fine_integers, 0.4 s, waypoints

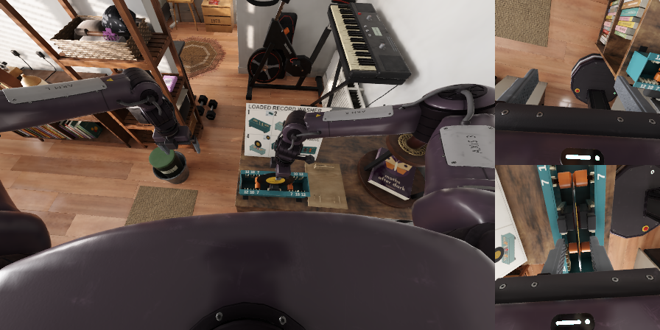R 401 -148 962, 0 0 -100, -100 10 0, 34. L 476 235 1052, 0 0 -100, 0 -100 0, 110. Base. Camera 120 -3 1607, 45 -2 -89, -5 -100 0
40061,-14758,96179,-21105,23264,67,3402,47623,23543,105193,31401,4,-33,11000,0,0,0

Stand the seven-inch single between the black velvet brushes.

40031,-14734,101873,-21148,23302,-21,7156,47634,23570,105187,31405,7,-36,11000,6,-9,0
